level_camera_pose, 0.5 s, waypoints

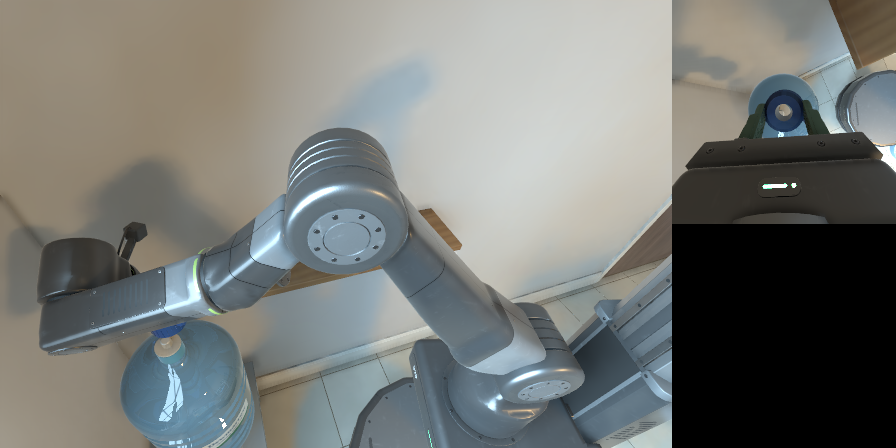R -306 551 369, 1 91 42, 100 0 -2, 51. Base. Camera 1465, 4 67 74, 100 -6 0
R423638342501591542600500498051 B500500500

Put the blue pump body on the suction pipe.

R420642338503591542600500493041
